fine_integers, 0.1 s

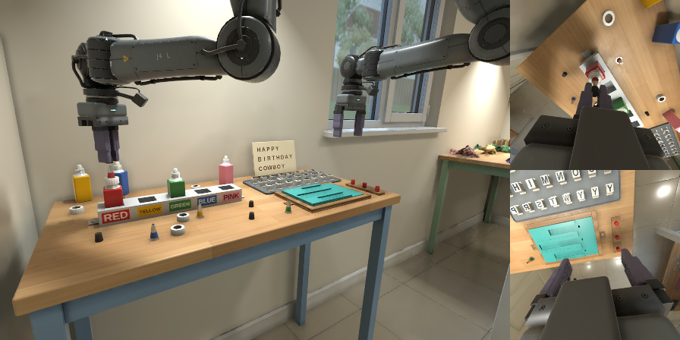R 219 -250 205, 0 0 -100, 0 -100 0, 94. L 330 457 159, 0 0 -100, 71 -71 0, 14. Base. Camera -357 476 269, 83 -51 -22, -52 -85 2
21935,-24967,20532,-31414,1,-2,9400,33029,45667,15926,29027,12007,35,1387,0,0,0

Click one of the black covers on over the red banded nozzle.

21934,-24964,20531,-31415,0,-1,9400,33078,45581,15327,29024,12004,36,792,-7,-1,0
